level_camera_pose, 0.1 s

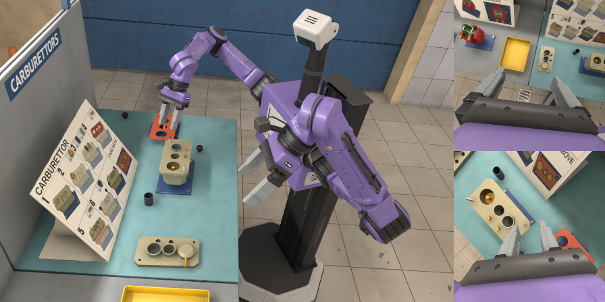R -140 762 1055, -22 91 -34, -85 0 53, 40. L 94 556 566, -57 81 -13, -5 12 99, 94. Base. Camera 929, 5 64 77, 100 -8 0
R465690514478591466415500553040 L524639391443581487495512599094 B500500500

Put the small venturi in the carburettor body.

R457697527491597477406500535040
